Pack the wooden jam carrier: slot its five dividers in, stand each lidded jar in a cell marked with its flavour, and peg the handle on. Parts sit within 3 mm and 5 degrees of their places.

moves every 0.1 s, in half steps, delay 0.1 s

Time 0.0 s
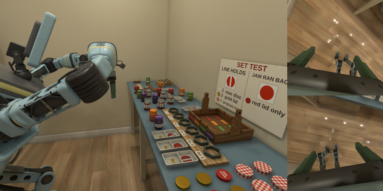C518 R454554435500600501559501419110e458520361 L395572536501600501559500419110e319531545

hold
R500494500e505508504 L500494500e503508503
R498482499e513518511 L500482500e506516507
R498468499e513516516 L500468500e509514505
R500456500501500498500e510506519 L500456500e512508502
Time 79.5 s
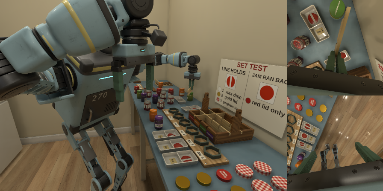C518 R494526348501600501437501422110e428506327 L591575524500600500588500452005e528523571

hold
L499496504 B500500500
L501476498
L502450490500502500500
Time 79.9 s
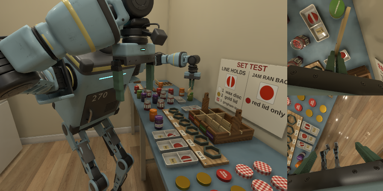C518 R494525349501600500437501422110e429506326 L591575525500600500588500452005e528523570

L504426478500506500500
L505414463500512500500
L511426438499520502500
L515446414499526502500
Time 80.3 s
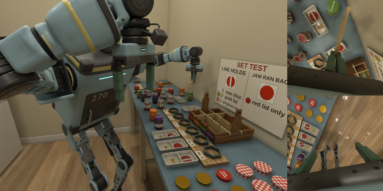C518 R494525348501600500437501422110e429506326 L592558518500600499584499446005e532524567

L517472399499530502500
L516488395497532501500
L517498393497534503500
L518500391497532501500e559510418
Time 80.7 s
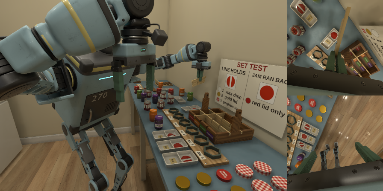C518 R494525348501600500437501422110e429506326 L595553496499600498570500429005e547528553

L516502390497532501500e549498420
L515500392497532501500e542482422
L517500393499534502500e538478416
L517502393499534502500e533476414
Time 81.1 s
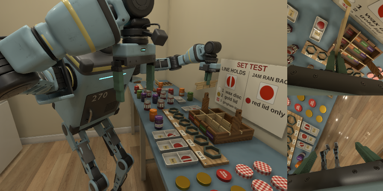C518 R494525348501600500437501422110e429506326 L598553476496600498553500415005e558527536

L516510395497532501500e530482411
L517522399497530501500e523496410
L513544409499528502500e515512420
L513564421499524502500e508518434
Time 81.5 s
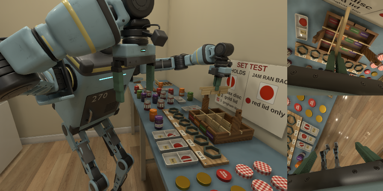C518 R494525348501600500437501422110e429506326 L602556450494600498528500404005e564524516

L510588446499516502500
L506592466498510499500
L501580485
L500554496498502499500
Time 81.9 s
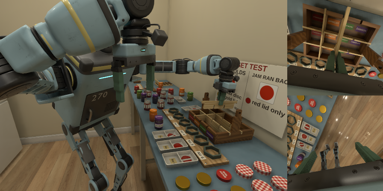C518 R494526348501600500437501422110e429506326 L603574440493600499517500401005e565530505

L500526500
L499508502
hold
L500500500
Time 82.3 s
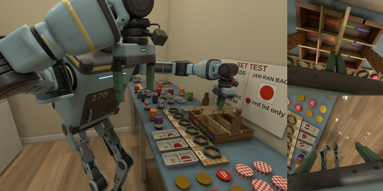C518 R494525348501600500437501422110e429506326 L603579440493600498517500401005e565534505

L500502500
L498512499
L498522499501500503500
L500528500500500506500
L503528499499500508500
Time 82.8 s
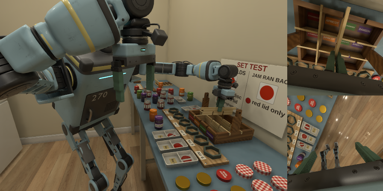C518 R494525348501600500437501422110e429506326 L603582439493600499517500401005e565535505

L503528499498500506500
L504524501499500504500
L504516501499500504500
L504510501
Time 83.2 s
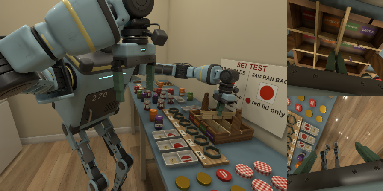C518 R494525348501600500437501422110e429506326 L603588439488599498517500401005e565538504

L508506501
L510504502501500498500
L506506502504500491500
L504512501504500484500
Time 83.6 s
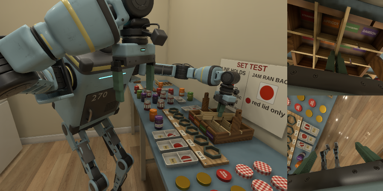C518 R494525348501600500437501422110e429506326 L604589439487599497517500401005e565538503

L502516501503500482500e500496522
L502516501503500482500
L501516503
L500514500500500496500
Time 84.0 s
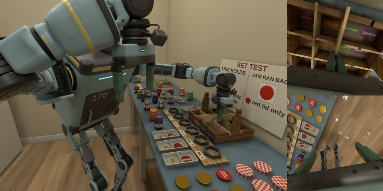C518 R494526348501600500437501422110e429506326 L604592439497600500517500401005e565538506

L499518502
L497520501
L498518499
L499516502
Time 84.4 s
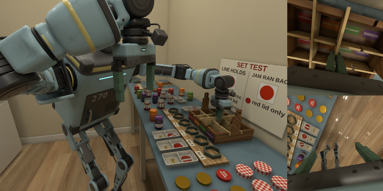C518 R494525348501600500437501422110e429506326 L604595439501600500517500401005e565539507

L499514502
L499512502
hold
hold
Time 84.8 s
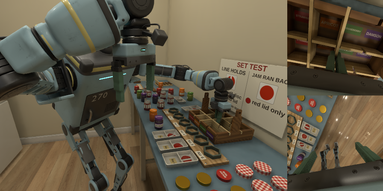C518 R494525348501600500437501422110e429506326 L604599439501600500516500401005e565541507

L500504500502500501517
hold
L500500500500500500500
hold
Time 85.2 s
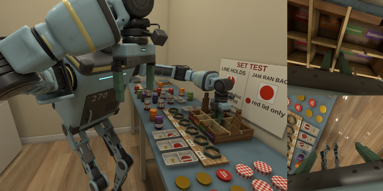C518 R494525348501600500437501422110e429506326 L604599439500600500517500401022e565541506

hold
hold
L500478500
L498452499
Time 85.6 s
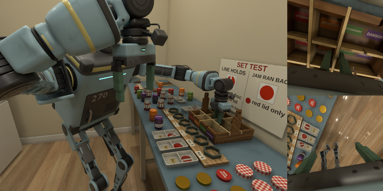C518 R494525348501600500437501422110e429506326 L604599440500600500517500401022e565541507

L490426505
L476414512
L452424525
L429442535e493474559
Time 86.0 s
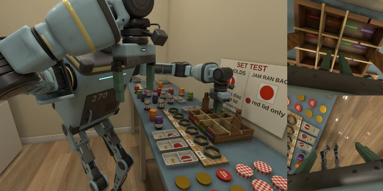C518 R494525348501600500437501422110e429506326 L600583441501600500517500401022e565536509

L418456542
L415460543
L413462542
L413464544
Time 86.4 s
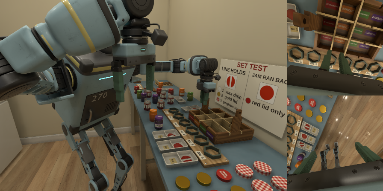C518 R494525348501600500437501422110e429506326 L583573450501600500517500401022e563532523

L413464544
L413462544
L412462541e480480546
L412462541
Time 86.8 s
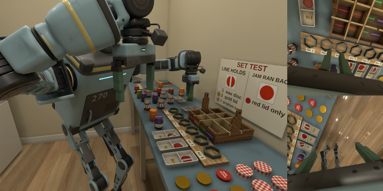C518 R494525348501600500437501422110e429506326 L566566459501600500517500401022e559529534

L415464543
L419466540
L435472531
L455480522
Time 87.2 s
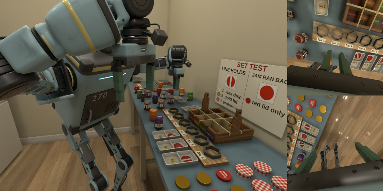C518 R494525348501600500437501422110e429506326 L548558468501600500517500401022e555526542

L477492510
hold
hold
hold
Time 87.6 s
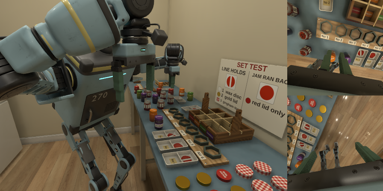C518 R494525348501600500437501422110e429506326 L542556471501600500517500401022e553525544

B499501503
B497504512
B494509525
B491514539
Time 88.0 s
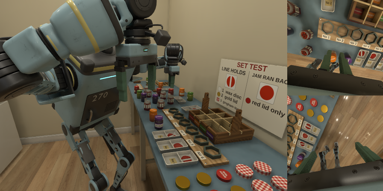C518 R495526349501600501438501421110e431506327 L542555473500600500518500402022e552525546

B488518550
B486522559
B484524567
B482526572
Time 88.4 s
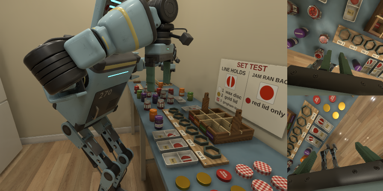C518 R514526373501600501452501412110e451506337 L539556502500600500534500406022e540525572

B481526576
B481526576
B482526573
B483524568
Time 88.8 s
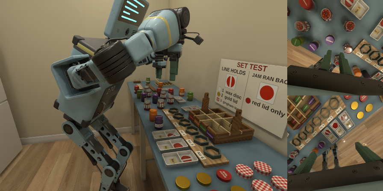C518 R530525404500600501471501404110e478506359 L530556536500600500552500415022e513525608

B485522561
B487519553
B490515542
B493510530
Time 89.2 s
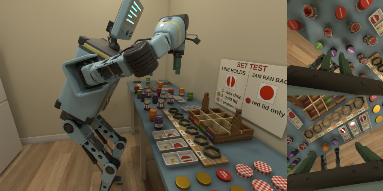C518 R540525439500600500491501400110e497506382 L513556568500600500568500427022e485525633

B496506516
B499503507
B501504511
B501510523
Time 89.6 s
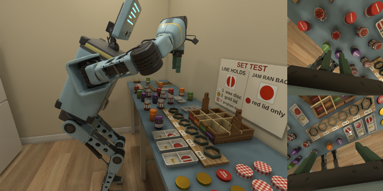C518 R542525447500600501496501400110e502506390 L508555574500600500572500430022e474525640

B501516537
B501522549
B501526559
B500529567
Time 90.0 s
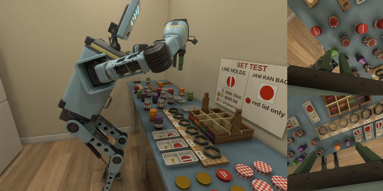C518 R548525469500600501508501400110e514506405 L499556592500600500580500440022e461525650

B500531572
B501532574
B501533575
B500532573
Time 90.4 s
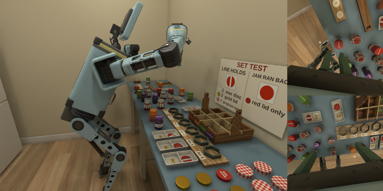C518 R552525511500600501529501404110e532506440 L478556620500600500591500458022e428525668

B500530569
B500526562
L501498498 B501522553
B501518542
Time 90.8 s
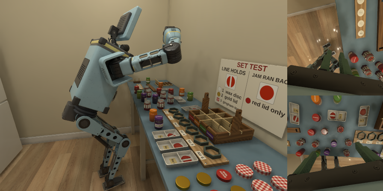C518 R548525549500600501548501412110e543506477 L453556641500600500597500477022e394525679

B501513530
B500507517
B501503508
B503503510
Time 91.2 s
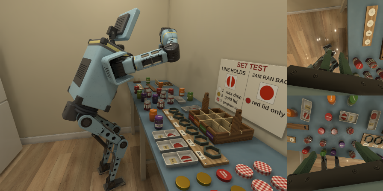C518 R544525564500600500554500416110e545506495 L442556648500600500599500485022e377525681

B506507522
B510512537
B513516549
B516520559
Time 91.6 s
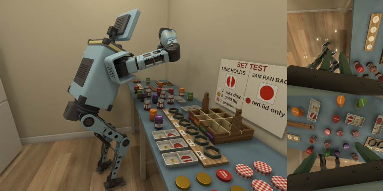C518 R542525578500600501561501421110e548506506 L434555654500600500600500493022e369525682

B518522566
B519524572
B519525575
B519526576
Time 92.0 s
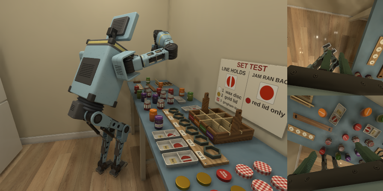C518 R534526610499600501574501433110e552506544 L414555666500600500599500511022e342525682

B519525574
B518524571
B516521565
B514518556
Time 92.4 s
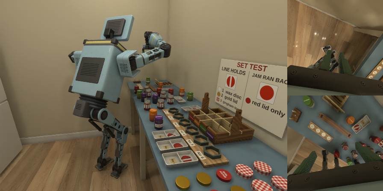C518 R515526649499600500587501451110e547506588 L386555677500600500595500532022e312525676

B512515546
B509511534
B506507521
B503503509
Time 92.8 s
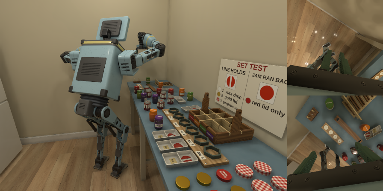C518 R497525672500600500593500465110e539506615 L365556680500600500589500546022e294525668

hold
hold
hold
hold
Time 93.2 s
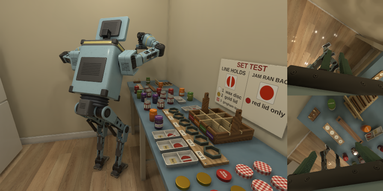C518 R497525673499600501594501465110e538506618 L365555680500600500588500547022e292525667

hold
R506506502500508500460e503492493
R512512502500518500460e506484485
R519516505500528500460e509478476
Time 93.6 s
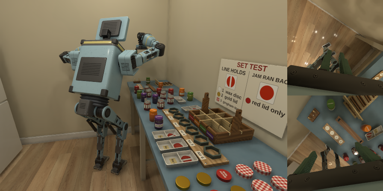C518 R497526673499600500592501461102e538505618 L365555680500600500588500547022e292525667

R522522508500536500460e507474475
R522524508500538500460e507478477
R523522507500538500460e508494484
R523522507500538500500e508504490
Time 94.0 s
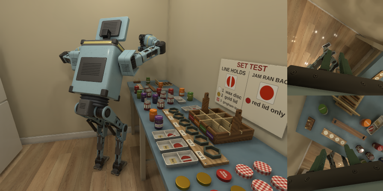C518 R502531675500600500579501439044e540500613 L365555680500600500588500547022e292525667

R524524509501538498500
R524524509501536498500
R522524508500536500500
R522524508500538500500
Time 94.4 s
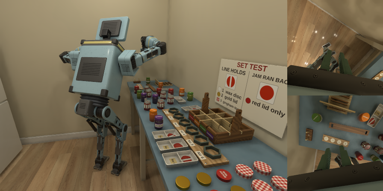C518 R507536676500600500559500419026e542502611 L365555680500600500588500547022e292525667

R522524508500538500500
R522522508502538501500
R523524507502538501500
R523524507500536500500
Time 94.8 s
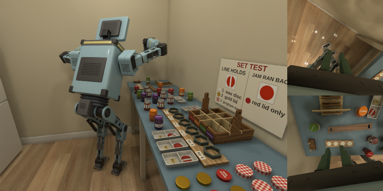C518 R512541678500600501533501406026e543504610 L365555680500600500588500547022e292525667

R522524508501536498500e503504499
R522522508501538498500e501498496
R524522509500538500500
R522524508500536500500
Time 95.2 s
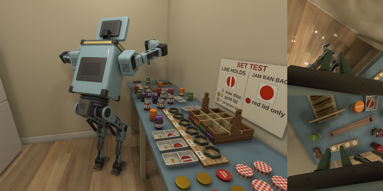C518 R516546680501600501509501400026e544505609 L365555680500600500588500547022e292525667

R523524507500538500500
R523524507500538500500
R524524509500538500500
R522524508500536500500
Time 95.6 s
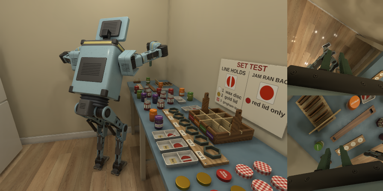C518 R522551682500600500477500403026e545508609 L365555680500600500588500547022e292525667

R522524508501536498500
R523522507501538498500
R522522508500538500500
R524524509500538500500
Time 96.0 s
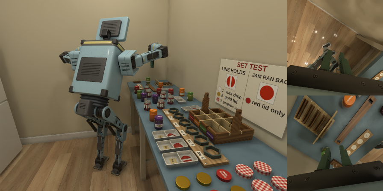C518 R526556683501600500454500411026e545510609 L365555680500600500588500547022e292525667

R522524508500536500500
R523524507500536500500
R523524507502538501500e502504501
R522524508501538498500e499502502
